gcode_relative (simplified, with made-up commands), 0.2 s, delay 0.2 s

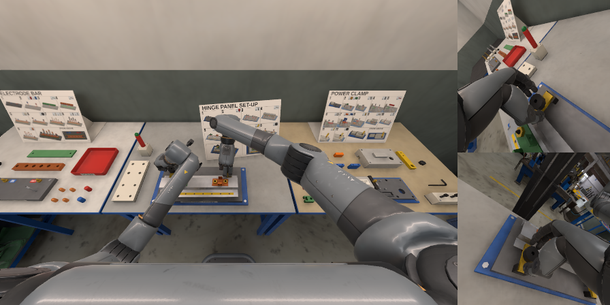R 518 -2 86, 0 0 -100, -99 17 0, 44, tips 17 17 123, 26 77 125, 6 77 125, -13 40 66. L 517 278 89, -1 0 -100, -35 -94 0, 44, tips 16 -16 123, 26 -77 125, 6 -77 125, -13 -40 66. Base. Head 0 52. Camera 126 0 716, 61 0 -79, 0 -100 0

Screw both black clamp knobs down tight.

T1 G91 G1 X0.0 Y0.0 Z0.0 A0.0 B0.0 C0.0 S42.8
T1 M100 (thumb) 0.0 1.0 0.0
T1 M100 (index) 0.3 -1.9 0.2
T1 M100 (middle) 0.0 -1.5 0.0
T2 G91 G1 X0.0 Y0.0 Z0.0 A0.0 B0.0 C0.0 S42.9
T2 M100 (thumb) 0.0 -1.4 0.0
T2 M100 (index) -0.5 1.8 0.0
T2 M100 (middle) 0.0 1.5 0.0
